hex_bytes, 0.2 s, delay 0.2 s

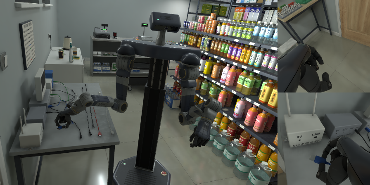R -395 685 1027, -16 93 -32, -90 -1 43, 3, tips 19 32 107, 21 57 110, 7 45 62, -10 43 56, -22 42 51. L 329 598 854, -33 94 7, 21 1 98, 12, tips 18 -28 107, 17 -67 108, 6 -43 74, -10 -40 66, -21 -39 60. Base. Camera 752, 4 37 93, 99 -10 0

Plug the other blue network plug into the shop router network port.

7BD8707FA75F8029A0FFF800800800800800800800800800800800800800800800800800800800800800DF1800800800800800800800800800800800800800800800800800800
